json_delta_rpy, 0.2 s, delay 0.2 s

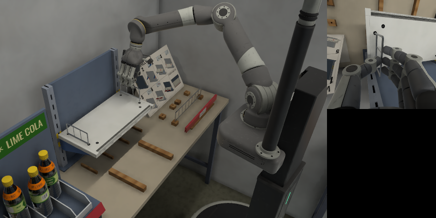R 687 139 306, -3 28 -96, -15 95 28, 0, tips 0 -12 176, 30 11 178, 0 11 178, -30 10 178. Base. Camera -325 1100 1159, 51 -63 -59, -76 -65 3

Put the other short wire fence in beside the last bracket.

{"arm": {"position": {"x": 0.3, "y": 0.2, "z": -2.4}, "rotation": {"roll": 0.3, "pitch": -0.1, "yaw": 0.2}}}
